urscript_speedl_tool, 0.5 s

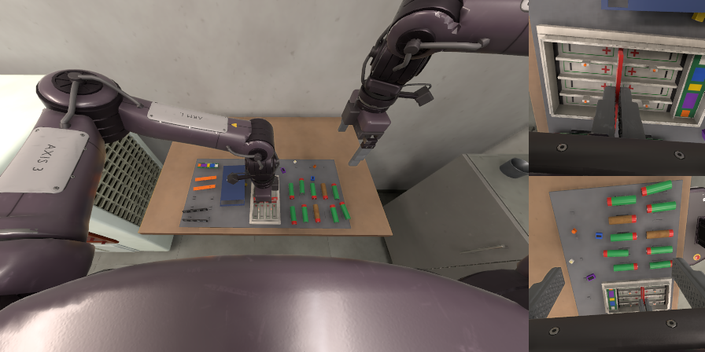R 222 353 320, 0 100 0, 0 0 -100, 110. L 4 568 264, 6 100 0, 1 0 100, 4. Base. Head 0 58. Camera 621, 0 85 53, 100 0 0

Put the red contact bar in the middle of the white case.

speedl(in_tool([0.000, 0.000, 0.000, 0.00, 0.00, 0.00]), a=5) # right
rq_move(0) # right
speedl(in_tool([0.008, 0.000, 0.004, -0.01, 0.09, 0.00]), a=5) # left
rq_move(255) # left
set_base([0.000, 0.000, 0.000])
set_head([0.00, 0.00])
